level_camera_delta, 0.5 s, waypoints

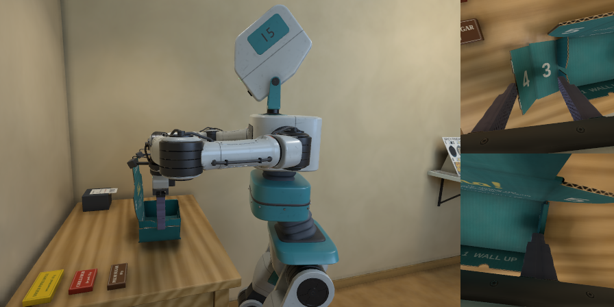R -293 381 1129, -1 100 1, -23 -1 97, 0. L -221 360 857, -4 99 16, -24 -16 96, 77. Base. Camera 468, 0 16 99, 100 -2 0

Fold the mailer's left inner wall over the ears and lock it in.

R501508501500500499500 L484461565487501497499 B500500500
